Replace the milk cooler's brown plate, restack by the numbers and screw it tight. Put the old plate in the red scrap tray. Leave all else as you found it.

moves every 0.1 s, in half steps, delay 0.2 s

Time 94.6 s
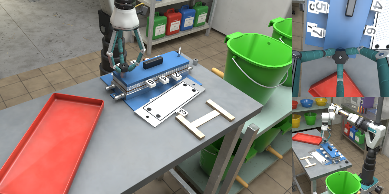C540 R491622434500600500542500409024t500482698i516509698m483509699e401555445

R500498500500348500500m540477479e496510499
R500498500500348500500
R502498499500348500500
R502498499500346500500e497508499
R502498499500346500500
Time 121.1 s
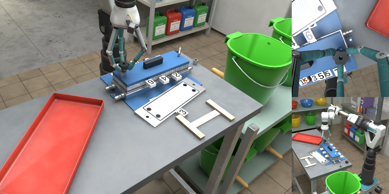C540 R492621433500600500403500524025t500482698i516510699m483510698e401558443

hold
R499478504
R501458504
R500438500
R501434489
R501458462500506500500
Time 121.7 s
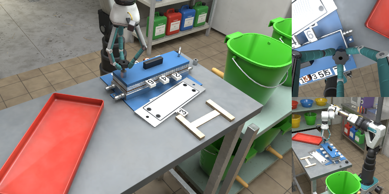C540 R491618433500600500403500523025t500482698i516509698m483510698e401558444

R501492430500514500500e510496497
R502526405501520502500
R502546393500522500500
R503560394498524501500
R501572401498522501500
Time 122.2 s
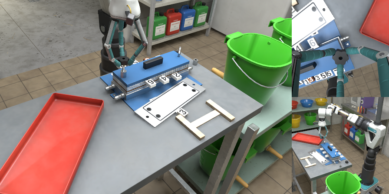C540 R492613424500600501404500529025t500482698i516509698m483510698e403555443

R500590418498518501500
R500600439e513526489
R499596463e506522494
R501578483497502499500
R501548496
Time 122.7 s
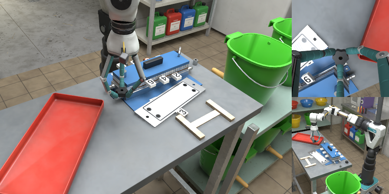C540 R492629404499600501409499542025t500482698i516509698m483510698e408559440

hold
hold
hold
R501498502
hold
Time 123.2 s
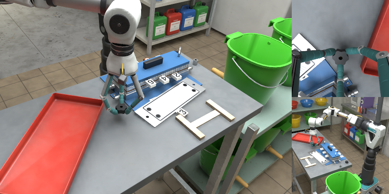C540 R492639402500600501410500543025t500482698i516509698m483510698e408562440

R501506502
R499524504
R499534504
R499534504
R499524503t500508498i487494496m513492495
Rt500499500i500500501m500500501
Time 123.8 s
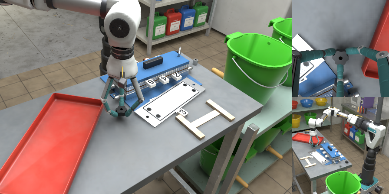C540 R492643402500600500410500543025t500482698i516509698m483510698e408563440

Ri501500500m499500500
Rt500499500i501501500m499501500
Rt500499499i502501499m499501499
Rt500498500m498501500
Rt500496500i503502500m497502500
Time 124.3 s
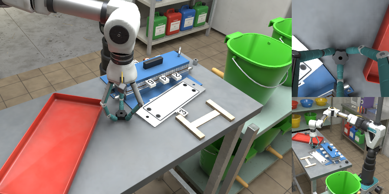C540 R492646402500600500410500543029t500480698i518510699m480511699e408564439

Ri503502500m498501500
hold
hold
hold
hold
